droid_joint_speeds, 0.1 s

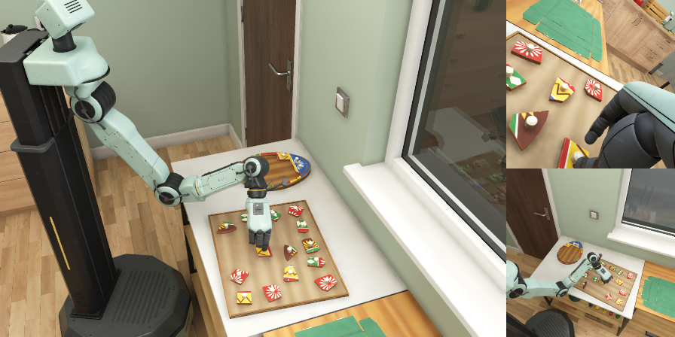R joints 4 27 93 -38 -107 63, 649 -160 809, 1 0 -100, 12 -99 0, 10, tips 19 36 148, 21 77 150, 8 53 89, -13 49 80. Torso joints 530. Base. Camera 762 -1345 2025, -10 79 -60, 99 11 -2

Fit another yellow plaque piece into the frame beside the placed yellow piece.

[0.00, -0.01, -0.02, 0.01, 0.03, 0.02, 0.92, 0.000, 0.000, 0.000, 0.000, 0.000, 0.000, 0.000, 0.000, 0.000, 0.000, 0.000, 0.000, 0.000, 0.000, 0.000, 0.00]
